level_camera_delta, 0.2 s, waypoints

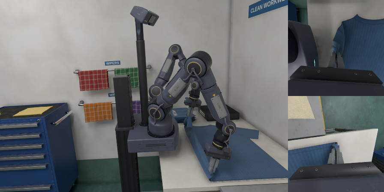R 288 563 815, -26 97 1, -97 -26 2, 3. L 299 460 1325, -24 97 8, 97 24 -1, 4. Base. Camera 1420, -1 22 98, 100 7 0

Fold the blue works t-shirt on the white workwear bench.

R500500501500499500499 L499500501500500500499 B500500500
